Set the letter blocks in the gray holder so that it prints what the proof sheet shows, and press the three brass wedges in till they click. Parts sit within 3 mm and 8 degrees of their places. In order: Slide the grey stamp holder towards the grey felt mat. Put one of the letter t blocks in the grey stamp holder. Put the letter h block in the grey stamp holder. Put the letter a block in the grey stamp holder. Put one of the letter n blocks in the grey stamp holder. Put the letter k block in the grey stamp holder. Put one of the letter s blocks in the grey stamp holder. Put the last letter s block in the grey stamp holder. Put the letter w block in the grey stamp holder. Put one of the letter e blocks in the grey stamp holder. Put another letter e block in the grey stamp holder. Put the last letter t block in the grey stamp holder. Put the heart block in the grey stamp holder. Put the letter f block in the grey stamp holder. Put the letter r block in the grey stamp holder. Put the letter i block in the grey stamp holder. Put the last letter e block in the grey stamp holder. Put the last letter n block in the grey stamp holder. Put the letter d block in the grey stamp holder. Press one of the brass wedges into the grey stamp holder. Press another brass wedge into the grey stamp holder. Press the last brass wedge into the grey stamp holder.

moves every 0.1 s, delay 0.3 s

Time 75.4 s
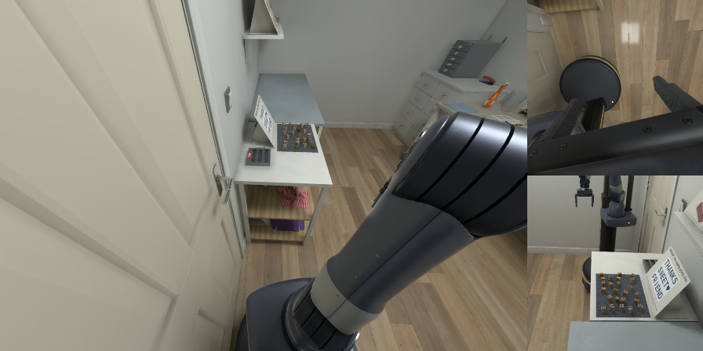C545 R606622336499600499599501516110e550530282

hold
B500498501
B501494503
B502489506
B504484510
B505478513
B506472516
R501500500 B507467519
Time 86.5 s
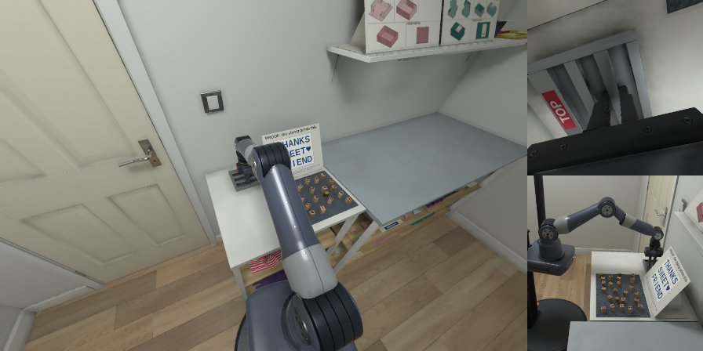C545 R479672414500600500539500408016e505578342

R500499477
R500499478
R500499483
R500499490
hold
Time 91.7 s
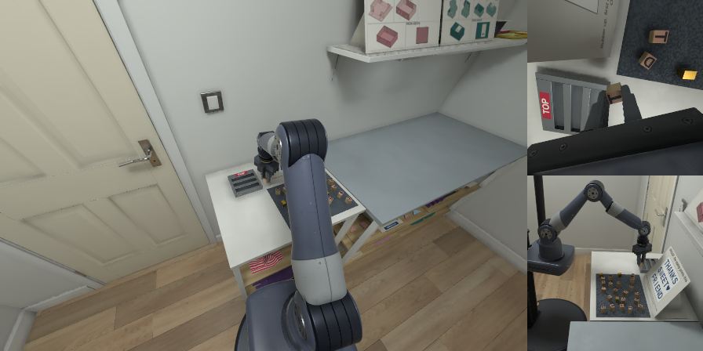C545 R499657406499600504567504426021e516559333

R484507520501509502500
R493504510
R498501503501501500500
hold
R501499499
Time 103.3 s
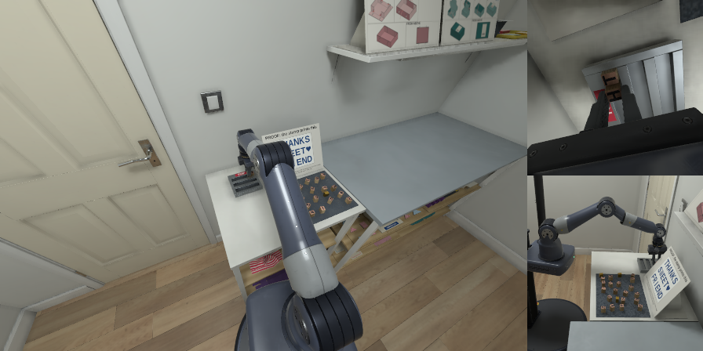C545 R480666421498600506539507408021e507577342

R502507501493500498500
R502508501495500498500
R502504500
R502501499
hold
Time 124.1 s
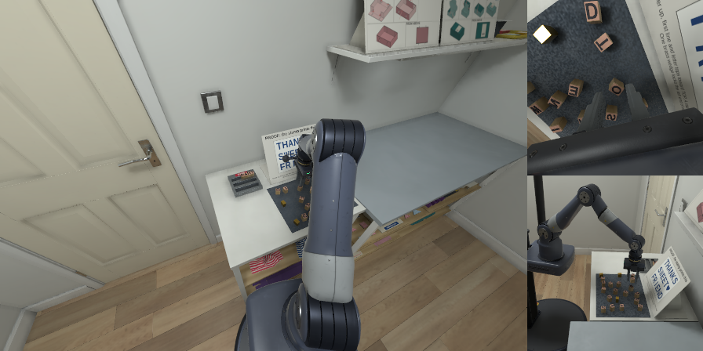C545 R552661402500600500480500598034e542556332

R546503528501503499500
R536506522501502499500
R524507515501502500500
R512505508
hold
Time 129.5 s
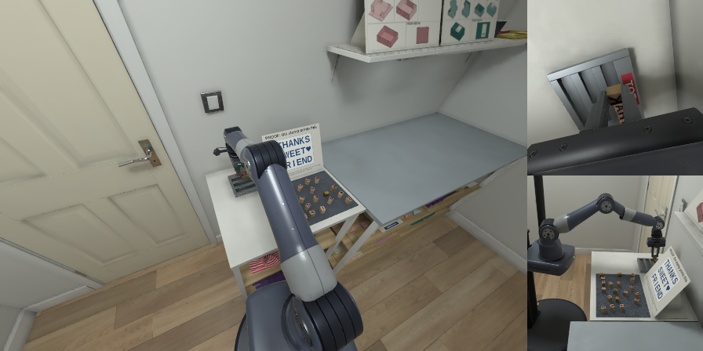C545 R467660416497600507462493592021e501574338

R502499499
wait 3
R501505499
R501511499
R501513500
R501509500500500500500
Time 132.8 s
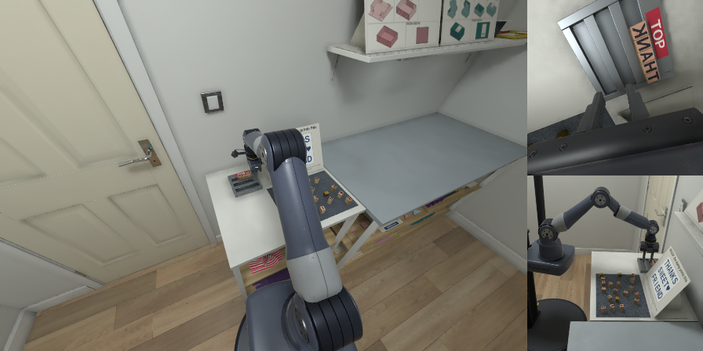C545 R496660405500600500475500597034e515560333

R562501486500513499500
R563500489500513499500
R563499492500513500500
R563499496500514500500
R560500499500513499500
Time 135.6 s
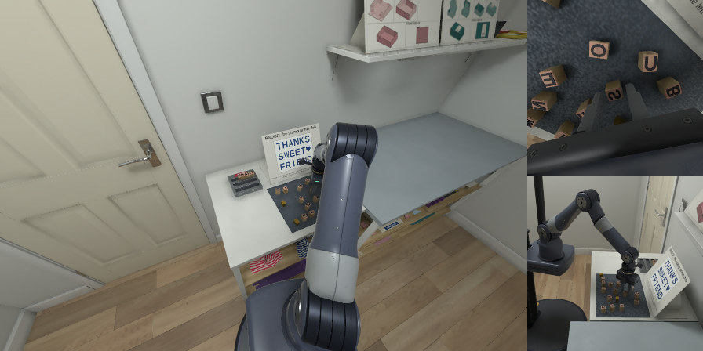C545 R563671396500600500525500597034e549558332

hold
hold
R500496499
R500483499
R497469500500501500500
R480465503500509501500
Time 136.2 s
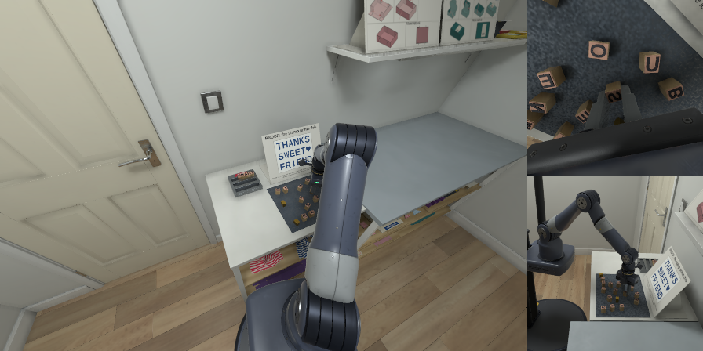C545 R563671396500600500525500597021e549558332

R461469506500519501500
R447481508500529501500
R440493510501537501500
R440499510501542502500
R442500509501545503500
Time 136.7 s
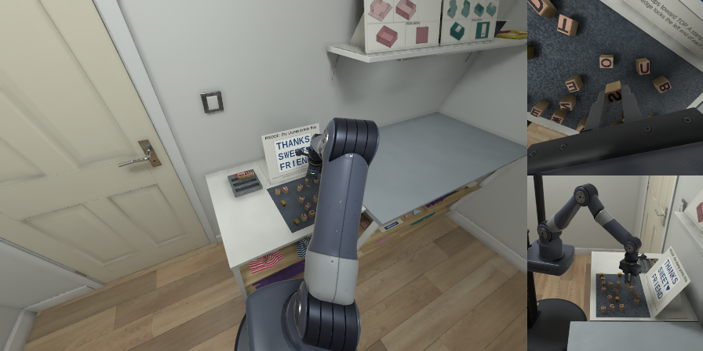C545 R552657398500600501544500590021e540552327

R446500509501546503500
R449500509501546502500
R451500508501546502500
R450500508501547503500
R450500508501546504500
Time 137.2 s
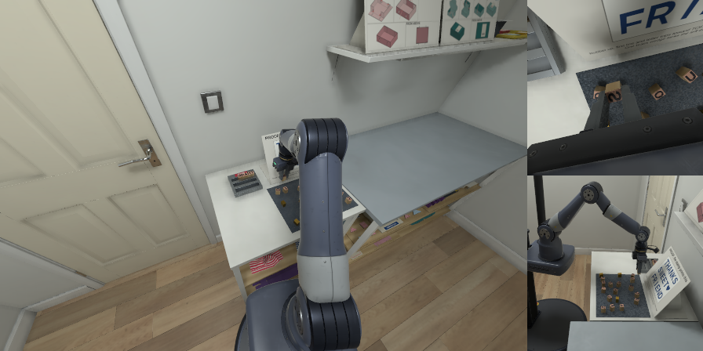C545 R520656404499600502595500530021e526554330

R448499508500546504500
R444499508500546504500
R443500509501543503500
R443502509500538503500
R450504508500530503500
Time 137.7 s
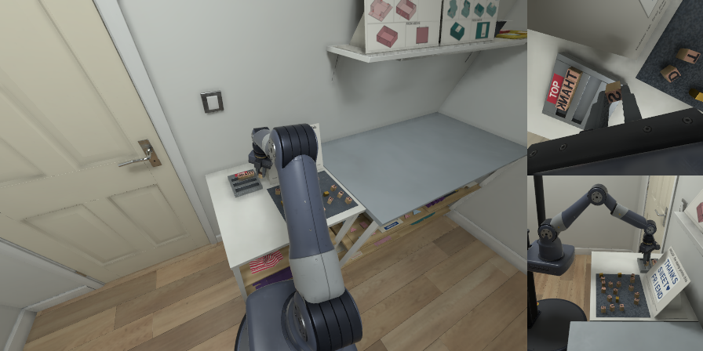C545 R492657409498600504584504445021e513561333

R461506506501521502500
R474507504501512502500
R487504502
hold
R501499499
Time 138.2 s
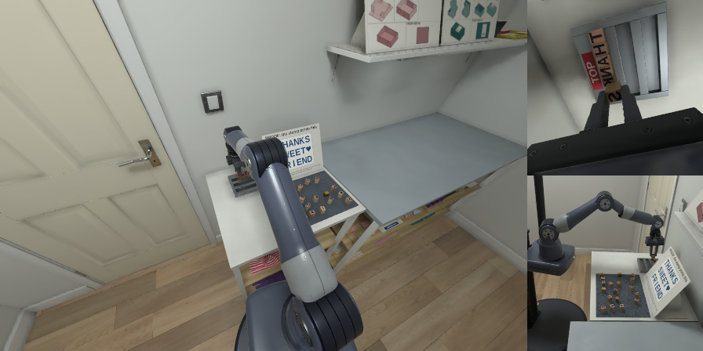C545 R466659413498600506541506409021e500573337

hold
hold
hold
R502499500
hold
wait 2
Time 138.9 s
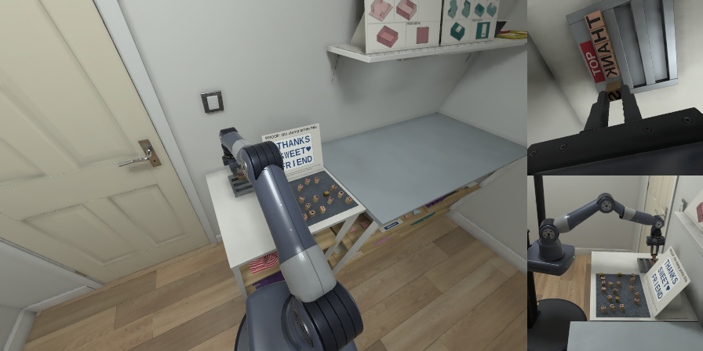C545 R463660414497600506539507408021e499574337

R502505499
R503510499
R502512499
R501509499
R501506499
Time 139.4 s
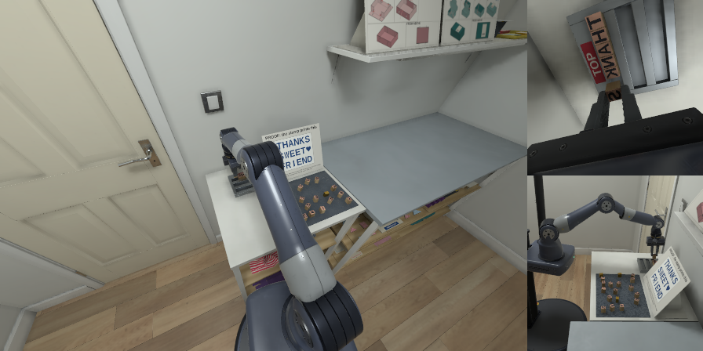C545 R464662414497600506539507408021e500575338

R501504499
R501502498
R502501497499500499500
R502503499496500498500
R502507501493500497500
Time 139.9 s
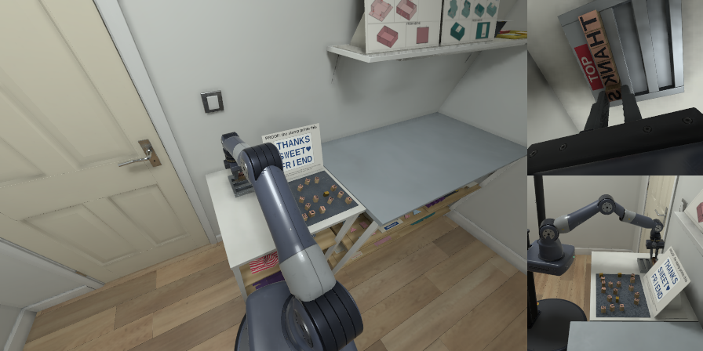C545 R464666414497600506539507408021e499576338

R503508501
R503504500
hold
R502502499
hold
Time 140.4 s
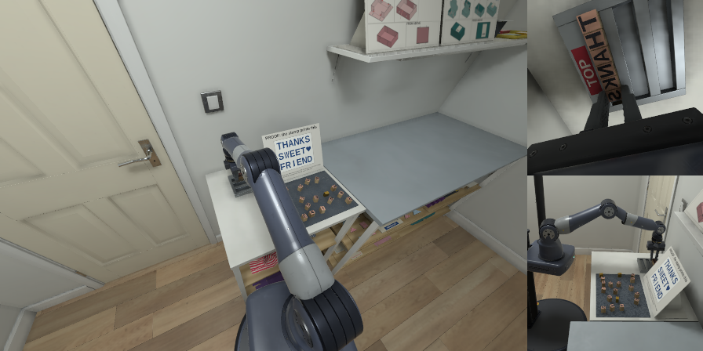C545 R464669414500600500539500408021e498582341

hold
R502502499499500500510
R502502499500500500508
hold
hold
R502490499500500500505
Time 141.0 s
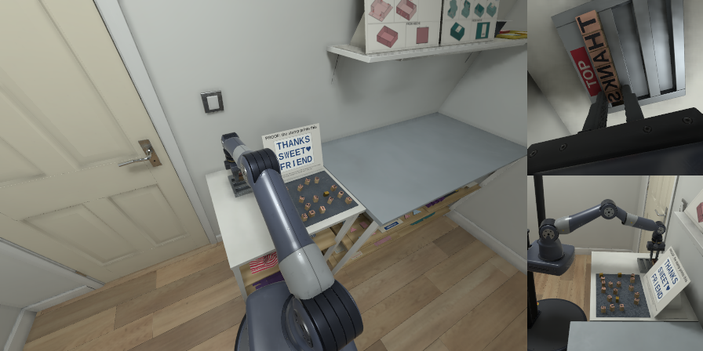C545 R465670414500600500539500408030e498583341

R505475498
R519471493
R540479484
R556489479
R560497477
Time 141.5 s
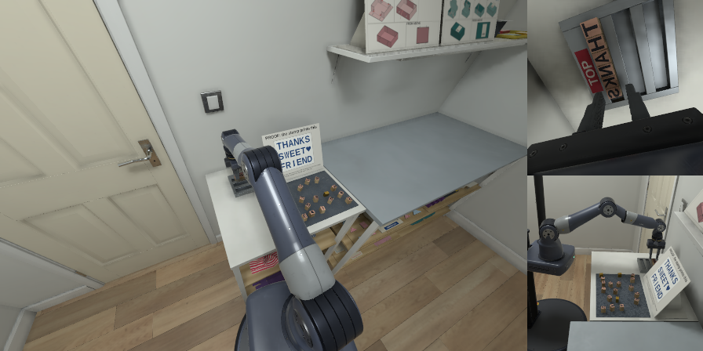C545 R468662413500600500539500408034e501576339

R560501476500499500500
R560501476500498499500
R561501477499498499500
R562502478499498500500
R563501479500498500500
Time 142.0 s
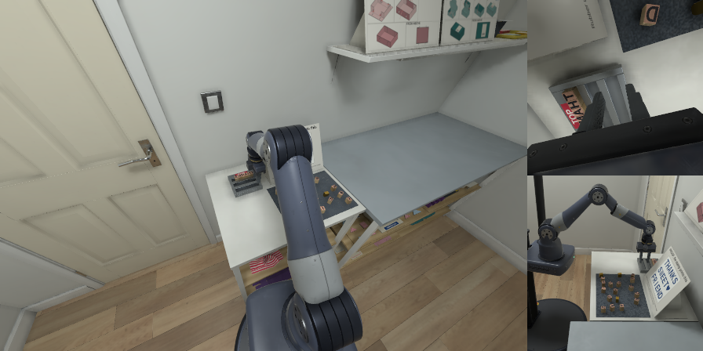C545 R499660401500600501540501408034e517556330

R562500481
R563501482500499499500
R563501484
R564500486
R563499488
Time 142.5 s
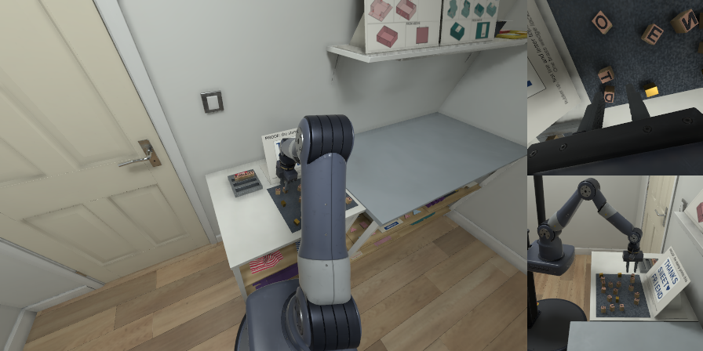C545 R533661390499600500543501410034e533548324

R564499489500501499500
R565499491500502499500
R563499492500503499500
R564500493499504499500
R561501493499504500500
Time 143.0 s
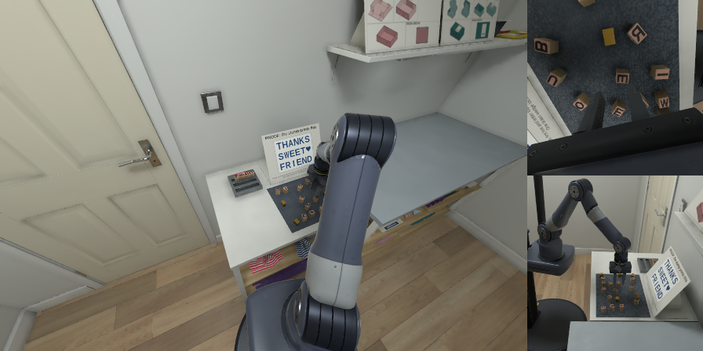C545 R567661384499600500542501409034e550548321

R556502494500504500500
R545504495501503499500
R534507496500503499500
R520506497
R508503498
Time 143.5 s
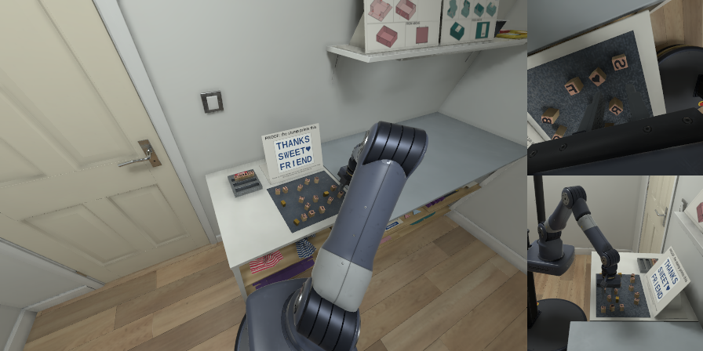C545 R598662381499600500536500407034e565553321

hold
hold
hold
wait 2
R498500500
hold
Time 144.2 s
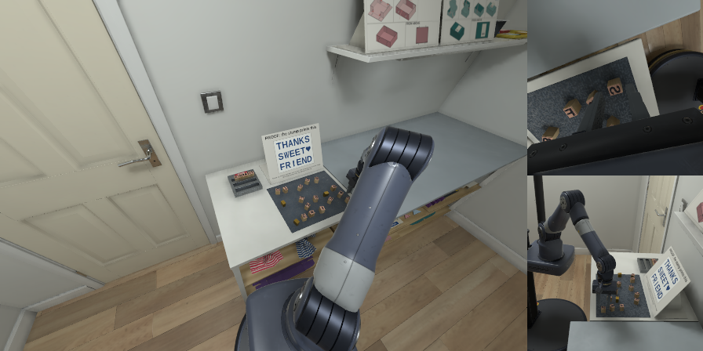C545 R604664380500600500534500406034e568555322

hold
R499499499
hold
R500500499
R499506499500499500500
R499512499500498500500
R499515499
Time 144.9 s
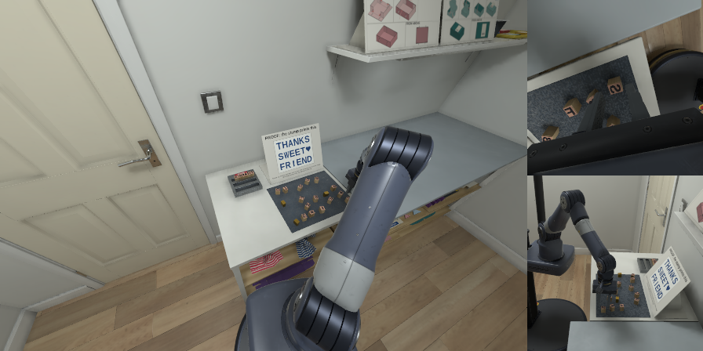C545 R603664380500600500534500406034e568555322

R499513499
R499510499
R500506499501500500466
hold
hold
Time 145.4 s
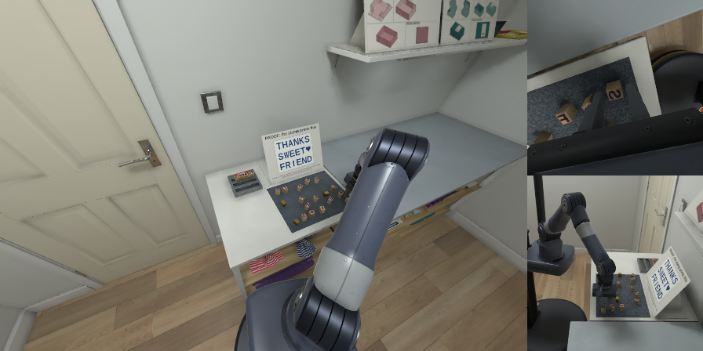C545 R603670380500600500536500407034e569558324

hold
hold
hold
R500497500
R500484500
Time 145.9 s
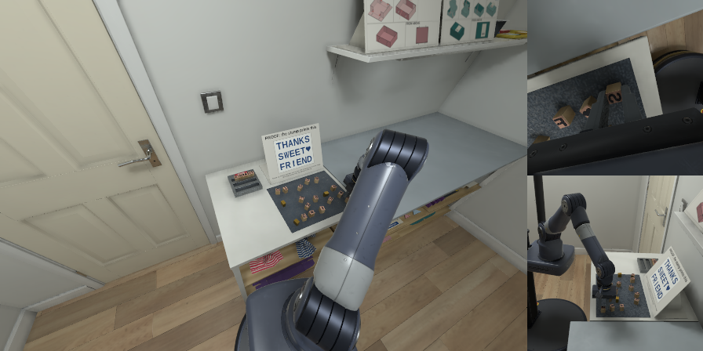C545 R603672380500600500536500407021e569558324

R496470500500498500500
R481464502500489500500
R463468505500478500500
R449480508500467500500
R442493510500460500500
R441500510501456500500
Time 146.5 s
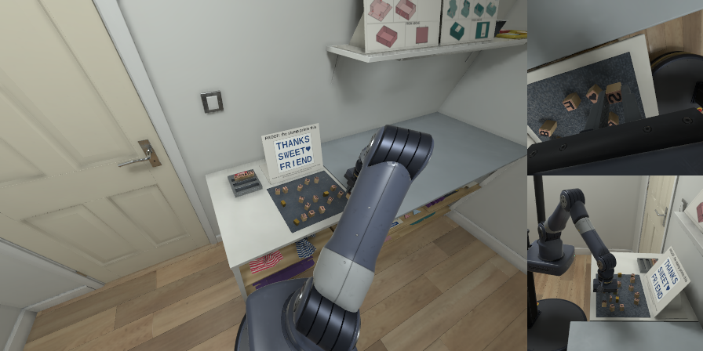C545 R598660381500600501546501411021e562551320

R444501509501456500500
R446501509501455500500
R449500509501456500500
R450500508502455500500
R452500508502456499500
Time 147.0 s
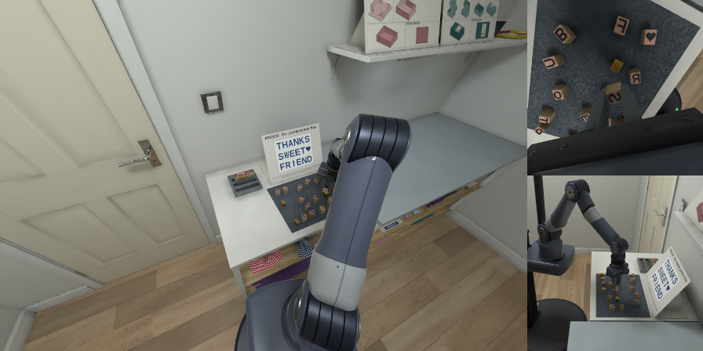C545 R568657386500600501595501469021e548547320

R453500509502456499500
R451500510501455499500
R452500510501456499500
R452499511502456499500
R450499513502456499500
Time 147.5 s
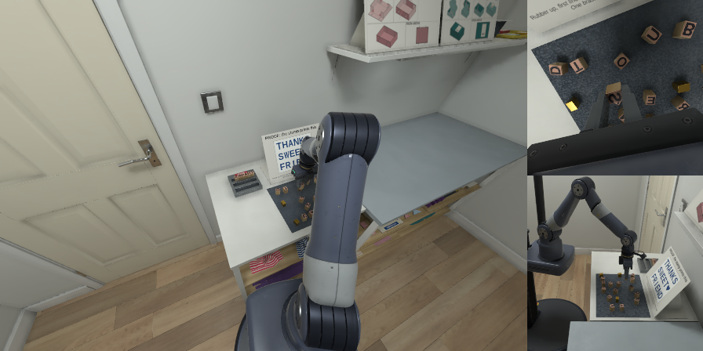C545 R540657391499600504585499552021e536547323

R448499516502456498500
R446499521502456498500
R447499525502459499500
R452501527502465499500
R458503526502472499500
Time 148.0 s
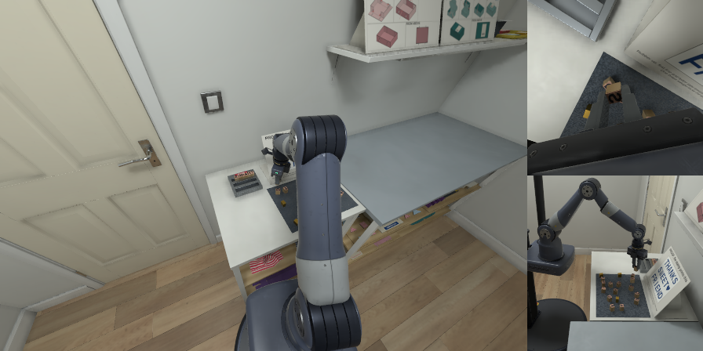C545 R513657399499600505518496598021e523552328

R469505520502481499500
R479507513501488500500
R490504506501494500500
R497501502
hold
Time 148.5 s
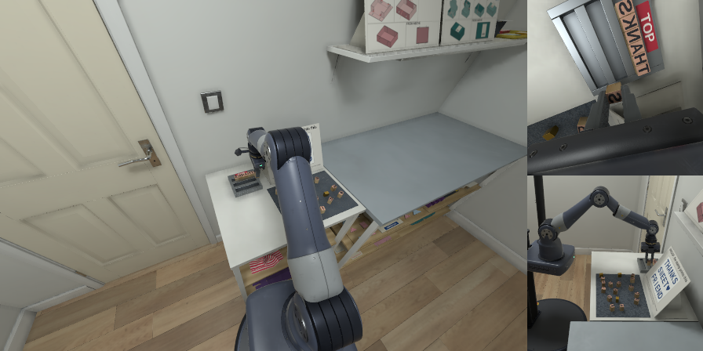C545 R490659412498600506464494593021e513564336

hold
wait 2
R502499499
R503498499
hold
hold
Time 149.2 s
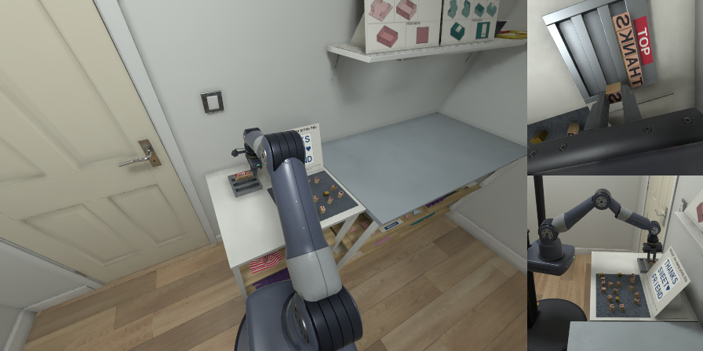C545 R489660414498600507462493592021e512565336

hold
R501506499
R501512500
R500513500
R500510499
R501507498
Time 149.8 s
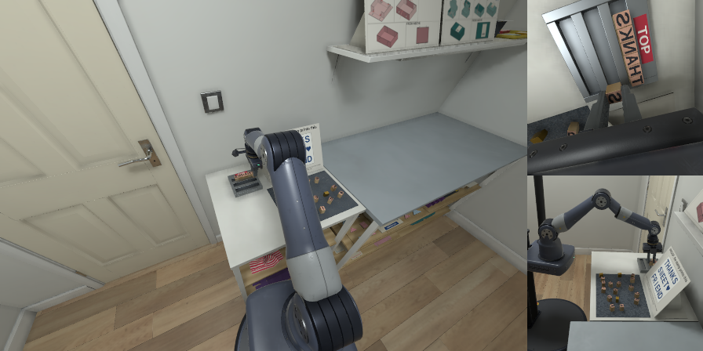C545 R489662414498600507462493592021e512566337

R501504499
R501501499500500501500
R501501498499500500500
R502503499496500499500
R502506501494500497500
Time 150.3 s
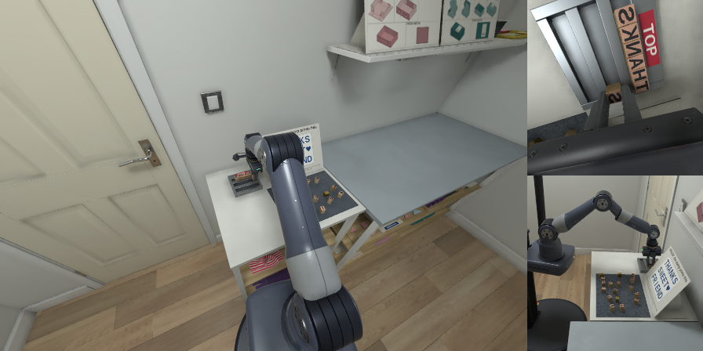C545 R489666414498600507462493592021e512568338

R502508501495500498500
R502505500
R502501500
hold
hold
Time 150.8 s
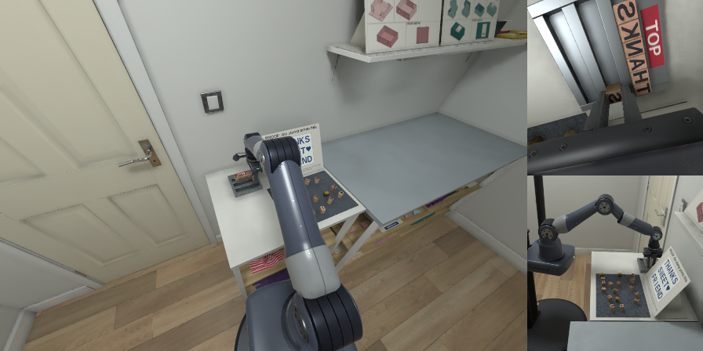C545 R489669414500600500461500592021e511573341

R501500500500500499510
R501500500500500499508
R501499499
hold
R501496499501500501505
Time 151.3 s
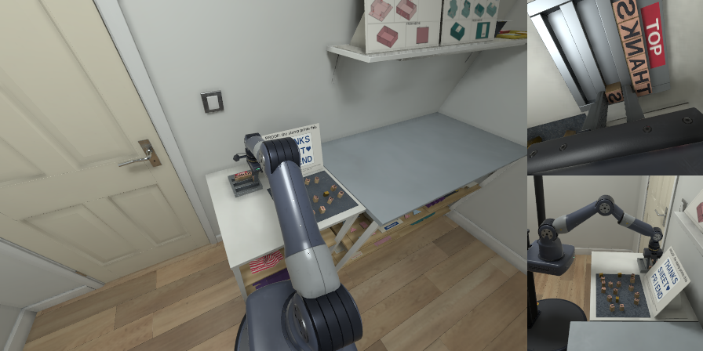C545 R490669414500600499461501592029e511573341

R502485498501502501500
R507472494500504500500
R523474482500511500500
R539483469500520500500
R548492462500527500500
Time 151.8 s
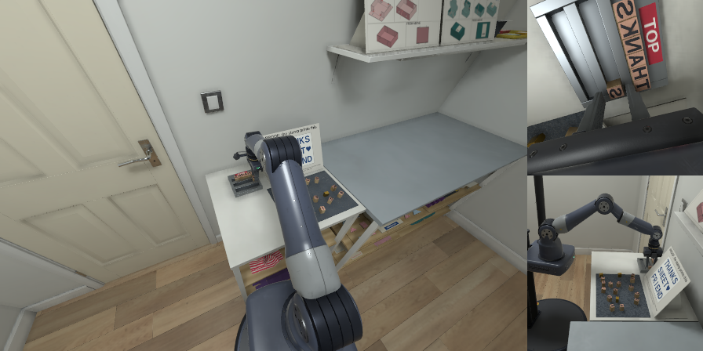C545 R491663413500600500464500593034e512569339

R548499461500530500500
R550501460499533500500
R549501461499535500500
R550501460500537500500
R549501460500537500500
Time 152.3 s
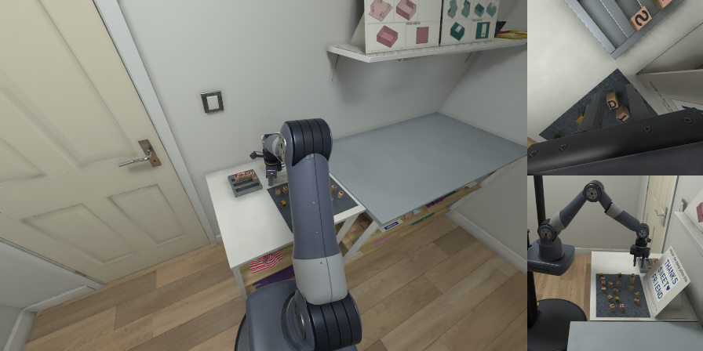C545 R515659394500600500513500599034e525551326

R550501460499537500500
R548502462499536500500
R545503465500532500500
R539505469500526500500
R530507476500518500500
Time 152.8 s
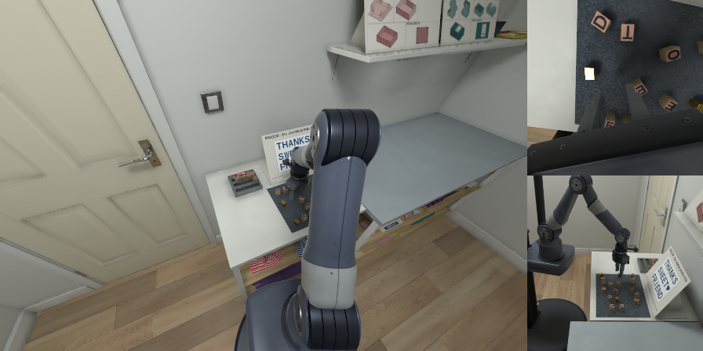C545 R541660373500600500574500567034e537541314

R521508483499512499500
R510505492499506499500
R503501497
hold
hold
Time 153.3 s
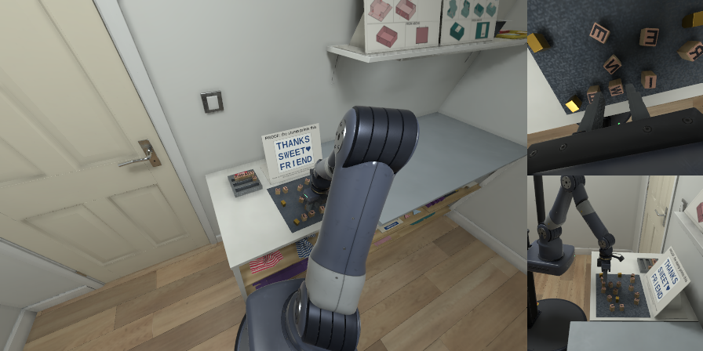C545 R555664361500600500592500540034e543539310

R500500500
hold
R500500500
R499501500
hold
R500500500
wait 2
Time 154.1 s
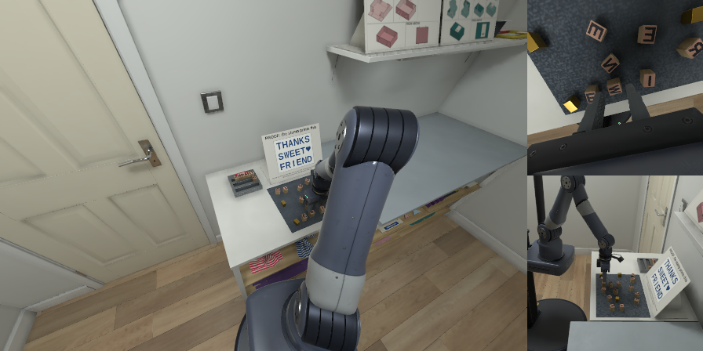C545 R555664362500600500592500540034e543539310

R500506499
R500513499500499500500
R500516499
R500513500
R500509500
R500505500501500500466
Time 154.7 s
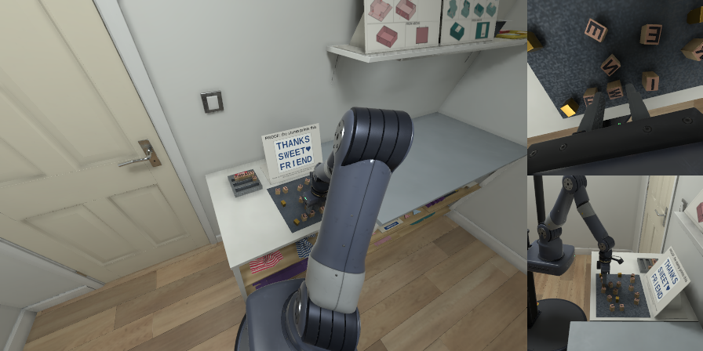C545 R555669361500600500591500541034e544541313

R500502499
hold
hold
R500497500
R500483500
